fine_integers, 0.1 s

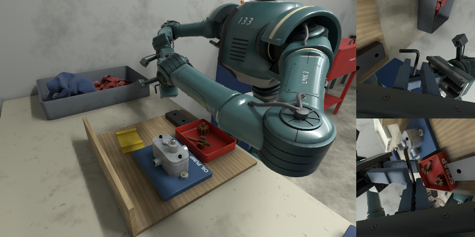R 328 5 175, -4 86 -51, -2 -51 -86, 4. L 361 7 181, 0 -86 -50, 1 -50 86, 20. Base. Camera 453 654 432, -19 -84 -51, -98 21 1
32757,460,17536,-21077,-62,511,375,36060,670,18054,20984,52,-94,2000,0,0,0

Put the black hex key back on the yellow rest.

32783,442,17516,-21074,-59,517,37,36059,671,18053,20977,56,-91,0,-11,14,2
